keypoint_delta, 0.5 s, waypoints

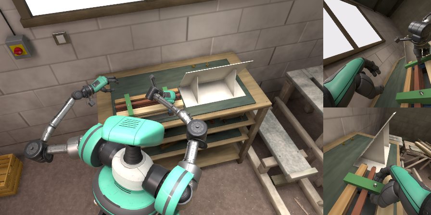R -2 1040 964, -8 90 43, 98 1 18, 38, tips 15 20 124, 24 73 125, 7 73 125, -10 40 66, -22 39 59. L -309 918 958, 55 70 46, -54 72 -45, 31, tips 15 -24 124, 24 -70 125, 6 -70 125, -10 -40 66, -22 -39 60. Base. Camera 1141, -3 76 65, 100 4 0

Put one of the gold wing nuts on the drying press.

R521469481493500495501499502t500500500i500500500m500500500r500500500l500500500 L500500500498503498503497502t500500500i500500500m500500500r500500500l500500500 B500500500
